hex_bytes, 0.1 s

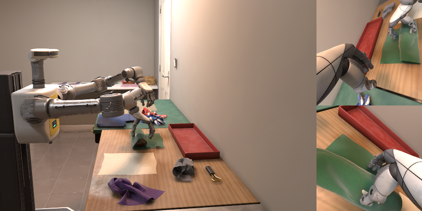R -95 524 1624, -14 99 -2, 98 14 13, 82, tips 11 3 134, 25 101 135, 7 101 136, -12 101 131. L -81 398 1893, 0 100 0, -73 0 68, 31, tips 15 -27 134, 25 -74 135, 7 -74 135, -11 -74 131. Base. Camera 571, 0 21 98, 100 -1 0

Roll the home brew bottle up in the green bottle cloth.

7FC7F08057187F680238D8047EC7FD800800800800800800800800800800800800800800800B3E800800800800800800800800800800800800800800800
